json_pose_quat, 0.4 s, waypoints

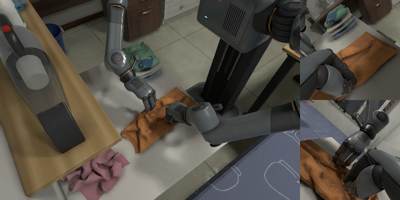R 508 47 795, -7 31 -95, -17 93 31, 0, tips 16 41 122, 24 52 125, 6 51 124, -13 51 121. L 445 148 758, -2 -1 -100, -4 100 -1, 0, tips 15 -44 122, 24 -51 125, 6 -51 123, -13 -47 121. Base. Camera 781 425 1496, -33 -47 -82, -81 58 0
{"right": {"position": [0.508, 0.047, 0.795], "rotation": [0.020, 0.090, -0.983, -0.157], "gripper": 0.000, "thumb": [0.016, 0.041, 0.122], "index": [0.024, 0.052, 0.125], "middle": [0.006, 0.051, 0.124], "ring": [-0.013, 0.051, 0.121]}, "left": {"position": [0.445, 0.148, 0.758], "rotation": [0.012, 0.020, -1.000, 0.006], "gripper": 0.000, "thumb": [0.015, -0.044, 0.122], "index": [0.024, -0.051, 0.125], "middle": [0.006, -0.051, 0.123], "ring": [-0.013, -0.047, 0.121]}, "base": [0.000, 0.000, 0.000]}

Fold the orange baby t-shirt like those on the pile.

{"right": {"position": [0.504, 0.047, 0.798], "rotation": [0.017, 0.090, -0.983, -0.157], "thumb": [0.016, 0.043, 0.122], "index": [0.024, 0.051, 0.124], "ring": [-0.013, 0.052, 0.121]}, "left": {"position": [0.440, 0.148, 0.758], "rotation": [0.010, 0.020, -1.000, 0.005], "thumb": [0.019, -0.059, 0.117], "index": [0.023, -0.042, 0.120], "middle": [0.006, -0.048, 0.122]}, "base": [-0.080, 0.000, 0.001]}
